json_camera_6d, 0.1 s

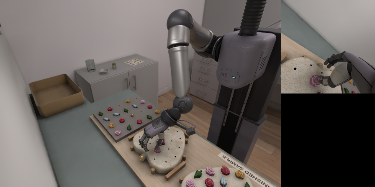R 42 201 620, -9 88 47, -96 5 -27, 32, tips 12 17 104, 20 62 105, 5 62 105, -9 34 55. Base. Camera 569, -5 -86 -51
{"arm": {"position": [0.042, 0.201, 0.620], "rotation": [0.259, 0.477, -0.840, -0.962, 0.046, -0.270], "gripper": 0.032, "thumb": [0.012, 0.017, 0.104], "index": [0.020, 0.062, 0.105], "middle": [0.005, 0.062, 0.105], "ring": [-0.009, 0.034, 0.055]}, "base": [0.000, 0.000, 0.000]}

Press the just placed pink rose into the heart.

{"arm": {"position": [0.043, 0.209, 0.625], "rotation": [0.259, 0.477, -0.840, -0.961, 0.045, -0.271], "gripper": 0.032, "thumb": [0.013, 0.017, 0.104], "index": [0.020, 0.062, 0.105], "middle": [0.005, 0.062, 0.105], "ring": [-0.009, 0.034, 0.055]}, "base": [0.000, 0.000, 0.000]}
